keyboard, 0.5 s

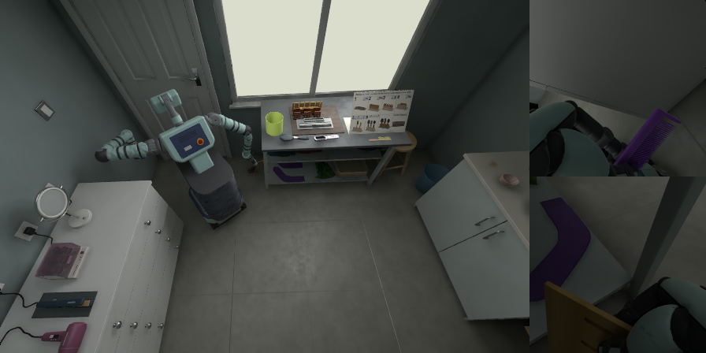R -137 1775 1385, 24 82 52, 46 38 -80, 0, tips 12 33 105, 17 45 105, 3 46 105. L -1057 1361 1155, 16 97 20, -25 -15 96, 0, tips 13 -31 104, 18 -41 105, 3 -42 105. Base. Camera 1996, -3 82 57, 100 4 0

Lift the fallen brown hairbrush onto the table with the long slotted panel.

R> d1 r1 s2
